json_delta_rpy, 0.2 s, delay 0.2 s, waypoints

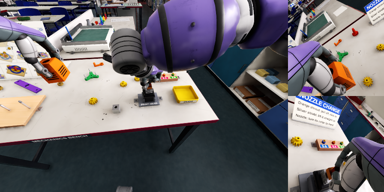R 506 22 95, 8 -4 -100, 88 -48 8, 3, tips 17 33 106, 19 59 108, 7 43 66, -10 41 58. L 426 320 207, 0 0 -100, -97 -24 0, 45, tips 15 -18 125, 23 -78 126, 6 -78 125, -10 -44 55. Camera 196 9 378, 66 8 -75, 12 -99 0

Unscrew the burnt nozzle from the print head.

{"right": {"position": {"x": 3.2, "y": 1.3, "z": 2.2}, "rotation": {"roll": -0.2, "pitch": 0.1, "yaw": 50.6}, "grip": 0.00, "thumb": {"thumb_x": 1.4, "thumb_y": 9.0, "thumb_z": -4.4}, "index": {"index_x": 1.3, "index_y": -8.6, "index_z": -3.8}, "middle": {"middle_x": 0.0, "middle_y": 1.0, "middle_z": -3.1}, "ring": {"ring_x": 0.0, "ring_y": 0.2, "ring_z": -1.6}}, "left": {"position": {"x": 0.1, "y": -0.2, "z": 0.4}, "rotation": {"roll": 0.0, "pitch": 0.0, "yaw": -0.1}, "grip": 0.31, "thumb": {"thumb_x": 1.5, "thumb_y": -19.2, "thumb_z": -3.4}, "index": {"index_x": -0.9, "index_y": 10.0, "index_z": -1.2}, "middle": {"middle_x": 0.0, "middle_y": 8.9, "middle_z": -2.1}, "ring": {"ring_x": 0.0, "ring_y": 0.0, "ring_z": -0.1}}}
